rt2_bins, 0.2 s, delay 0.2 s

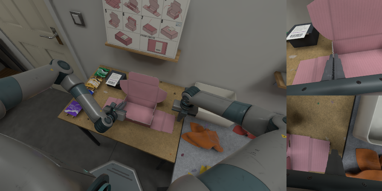R 575 -313 34, 0 0 -100, 2 -100 0, 0. L 561 55 37, 85 2 -53, 3 -100 1, 2. Base. Camera 163 -218 791, 54 19 -82, 34 -94 1

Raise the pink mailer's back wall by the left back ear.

0 129 128 128 128 128 128 255 128 128 128 128 128 128 249 128 128 128
